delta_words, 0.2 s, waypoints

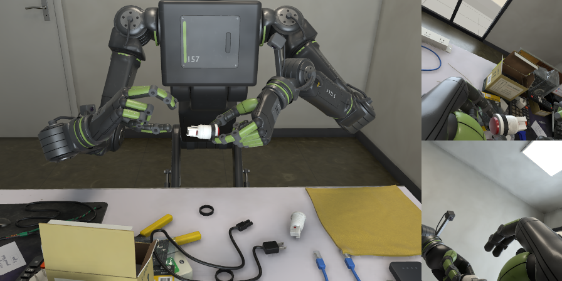R -81 247 647, 98 22 3, 22 -95 -22, 40, tips 15 19 125, 24 74 125, 7 75 125, -10 40 66, -22 39 60. L 15 279 642, -92 37 -8, -18 -23 96, 15, tips 16 -25 124, 16 -66 125, 7 -45 63, -10 -43 56, -22 -42 51. Camera 499, 0 42 91, 100 -1 0

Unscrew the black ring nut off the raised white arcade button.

R right 8 down 2 tipaway 0 open 1t500499500i500500500m500500500r500500500l500500499 L up 14 away 4 tipnear 1 cw 8 tipleft 3 close 15t502476493i503524491m500500500r500500500l500500500
